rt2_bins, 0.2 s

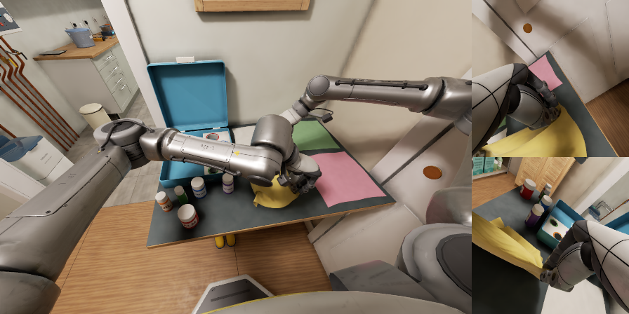R 552 -262 128, 0 2 -100, 3 100 2, 0, tips 16 33 134, 19 49 134, 7 49 135, -12 52 131. L 356 -256 127, -1 -1 -100, 4 100 -1, 0, tips 18 -45 132, 25 -60 135, 6 -49 133, -12 -52 132. Base. Head -12 46. Camera 135 -19 543, 68 -14 -72, -20 -98 0

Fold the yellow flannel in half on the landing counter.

0 127 116 118 128 128 128 255 128 128 128 128 128 128 128 128 128 128 128 128 127 117 117 128 128 128 255 128 128 128 128 128 128 128 128 128 128 128 128 128 128 128 128 128
